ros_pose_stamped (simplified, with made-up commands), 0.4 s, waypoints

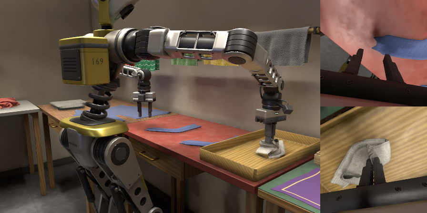R 378 -519 823, 0 0 -100, -94 35 0, 4. L 333 108 842, 0 0 -100, 38 -92 0, 45. Base. Camera -580 -852 1130, 72 67 -18, 68 -73 -2
right_pose: {position: {x: 0.3782, y: -0.5188, z: 0.8228}, orientation: {x: 0.571, y: -0.821, z: -0.001, w: 0.000}}
right_gripper: {position: 0.0040}
left_pose: {position: {x: 0.3333, y: 0.1085, z: 0.8423}, orientation: {x: 0.981, y: 0.195, z: 0.002, w: 0.000}}
left_gripper: {position: 0.0451}
base: {forward: 0.0000, left: 0.0000, turn_left: 0.000}

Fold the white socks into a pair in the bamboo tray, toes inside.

right_pose: {position: {x: 0.3888, y: -0.5234, z: 0.8021}, orientation: {x: 0.577, y: -0.816, z: 0.001, w: 0.000}}
right_gripper: {position: 0.0028}
left_pose: {position: {x: 0.3333, y: 0.1083, z: 0.8424}, orientation: {x: 0.981, y: 0.195, z: 0.001, w: 0.000}}
base: {forward: 0.0001, left: 0.0000, turn_left: 0.000}
